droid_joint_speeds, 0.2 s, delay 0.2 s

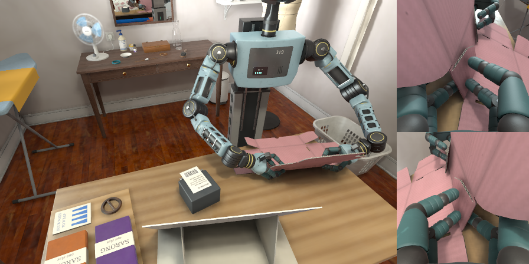R joints 27 29 -40 78 105 -64 30, 483 -31 819, 0 92 -40, 91 -16 -37, 11, tips 19 -12 129, 19 15 129, -19 9 129, -19 -10 130. L joints 24 47 -39 78 123 -67 19, 475 166 821, 7 -92 -39, -90 -22 37, 14, tips 18 14 129, 19 -16 129, -19 -9 129, -19 11 130. Torso joints 677. Base. Camera 1134 -413 1520, -80 6 -60, 9 100 -2

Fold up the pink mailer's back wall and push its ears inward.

[-0.05, 0.06, 0.01, 0.11, 0.00, 0.02, 0.04, 0.76, 0.000, -0.094, 0.016, 0.000, 0.091, 0.017, 0.000, 0.121, 0.031, 0.000, -0.131, 0.033, -0.05, 0.04, 0.02, 0.07, 0.01, 0.02, 0.01, 0.73, 0.000, 0.084, 0.012, 0.000, -0.083, 0.014, 0.000, -0.114, 0.024, 0.000, 0.114, 0.023, 0.000, 0.000, 0.000, 0.00]
